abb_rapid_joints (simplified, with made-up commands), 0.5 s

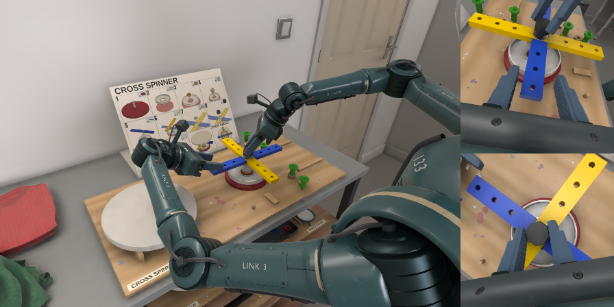R joints 103 17 -106 84 -87 51 23, 569 29 123, 35 37 -86, 71 -70 -1, 29. L joints 56 30 -32 61 -73 90 -74, 573 156 118, -3 -90 -44, -100 3 1, 47. Torso joints 336. Base. Camera 2 531 588, 67 -51 -54, -59 -81 3
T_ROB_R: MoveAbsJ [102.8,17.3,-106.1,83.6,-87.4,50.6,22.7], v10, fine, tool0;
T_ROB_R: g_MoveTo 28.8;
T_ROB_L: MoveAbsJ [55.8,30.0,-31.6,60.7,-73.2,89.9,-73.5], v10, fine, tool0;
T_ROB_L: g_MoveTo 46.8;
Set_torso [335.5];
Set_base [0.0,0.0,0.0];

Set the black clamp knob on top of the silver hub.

T_ROB_R: MoveAbsJ [102.3,17.3,-106.5,83.6,-88.1,50.1,22.9], v20, fine, tool0;
T_ROB_R: g_MoveTo 0.2;
T_ROB_L: MoveAbsJ [54.6,28.1,-32.7,58.6,-74.0,88.7,-76.4], v60, fine, tool0;
Set_base [0.0,0.2,0.0];
